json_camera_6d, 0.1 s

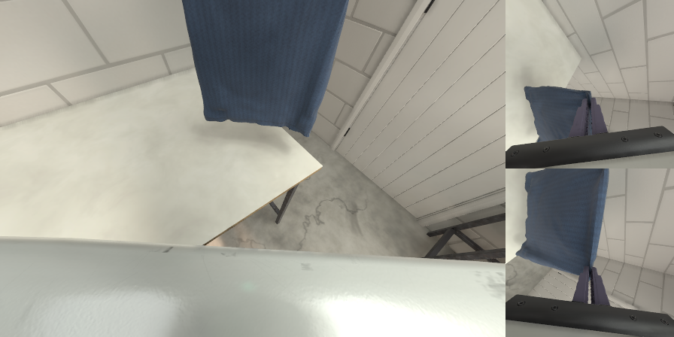R 134 -308 225, 12 -39 91, 8 -91 -40, 6. L -101 -336 244, 12 -39 91, 8 -91 -40, 7. Base. Head 3 57. Camera 469, 0 -54 -84
{"right": {"position": [0.134, -0.308, 0.225], "rotation": [-0.990, -0.119, 0.075, 0.079, -0.914, -0.398], "gripper": 0.006}, "left": {"position": [-0.101, -0.336, 0.244], "rotation": [-0.990, -0.117, 0.077, 0.077, -0.914, -0.398], "gripper": 0.007}, "base": [0.000, 0.000, 0.000], "head": [0.052, 1.001]}

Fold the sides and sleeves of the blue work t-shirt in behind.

{"right": {"position": [0.139, -0.318, 0.230], "rotation": [-0.997, -0.058, 0.042, 0.034, -0.903, -0.428], "gripper": 0.004}, "left": {"position": [-0.097, -0.332, 0.241], "rotation": [-0.997, -0.060, 0.038, 0.039, -0.907, -0.419], "gripper": 0.006}, "base": [0.000, 0.000, 0.000], "head": [0.055, 1.001]}
